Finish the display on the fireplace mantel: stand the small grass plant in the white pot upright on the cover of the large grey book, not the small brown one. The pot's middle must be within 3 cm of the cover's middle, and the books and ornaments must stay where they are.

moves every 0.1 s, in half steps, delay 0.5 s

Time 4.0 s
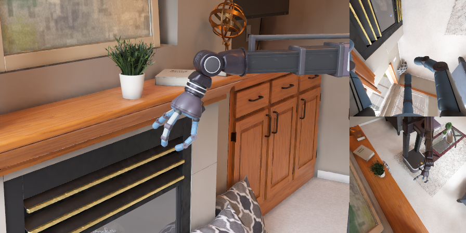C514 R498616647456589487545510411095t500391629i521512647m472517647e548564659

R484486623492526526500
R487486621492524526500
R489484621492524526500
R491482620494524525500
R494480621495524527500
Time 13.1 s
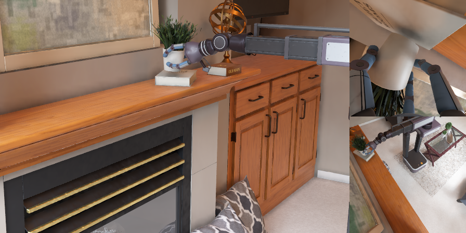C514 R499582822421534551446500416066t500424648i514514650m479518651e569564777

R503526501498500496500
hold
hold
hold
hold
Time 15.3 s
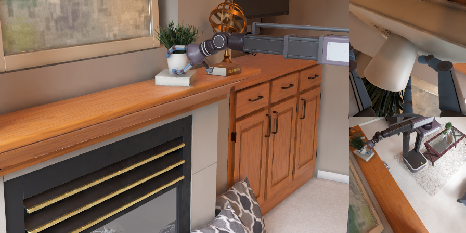C514 R503587832426542553442500419109t500387627i528517647m465521647e569564785

R530516457m499500500
R557512448502498504500i501500500
R576510441503500505500
R588510438t500499499
R590512439502500504500
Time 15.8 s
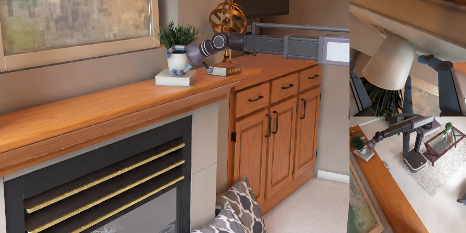C514 R503587830426542553442500419112t500382622i529517647m465521647e569564783

R584516444
R575518448t500501501
R563520456
R552520464t500500501
R532520478t500499499
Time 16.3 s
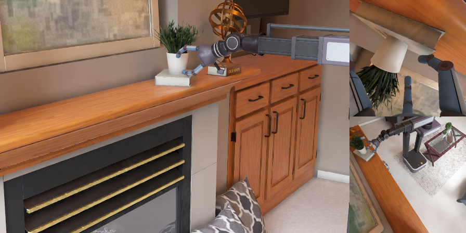C514 R515586819425540552443500418113t500382622i529517647m464521647e582564772

R514520489
hold
Rt500500501
hold
hold
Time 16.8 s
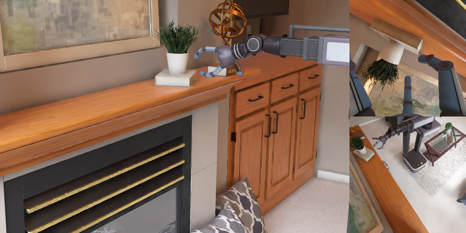C514 R532585808424539552443500418113t500382622i529517647m464521647e599564761

Rt500501501
Rt500502502
hold
hold
hold
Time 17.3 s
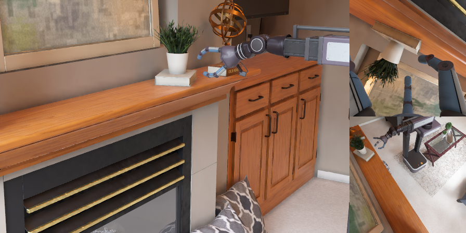C514 R533585806424539552443500418112t500383622i529517647m464521647e601564760

hold
hold
hold
hold
hold
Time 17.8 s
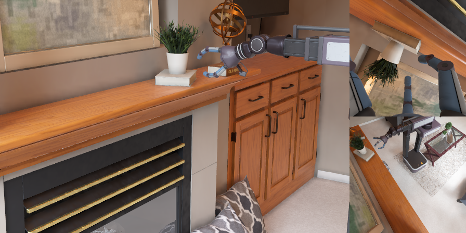C514 R533585806424539552443500418111t500385624i529517647m464521647e601564760

done
